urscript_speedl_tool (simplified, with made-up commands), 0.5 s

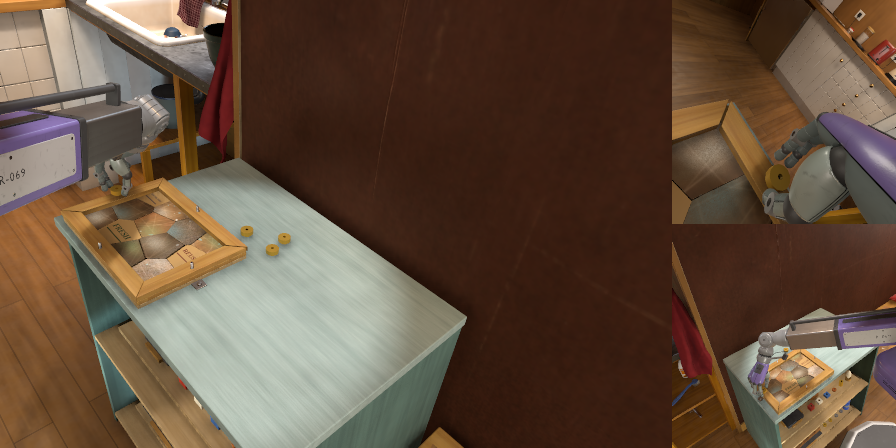R -442 668 998, 1 100 1, -92 1 39, 34, tips 15 23 122, 24 72 123, 7 72 123, -9 31 79, -18 32 70. Base. Camera 719, 6 58 81, 100 -10 0

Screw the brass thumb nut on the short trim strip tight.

speedl(in_tool([0.002, -0.003, -0.001, -0.01, -0.01, -2.24]), a=5)
rq_move(162)
set_thumb([0.000, 0.000, 0.000])
set_index([0.000, 0.000, 0.000])
set_middle([0.000, 0.000, 0.000])
set_ring([0.000, 0.000, 0.000])
set_little([0.000, 0.000, 0.000])
set_base([0.000, 0.000, 0.000])
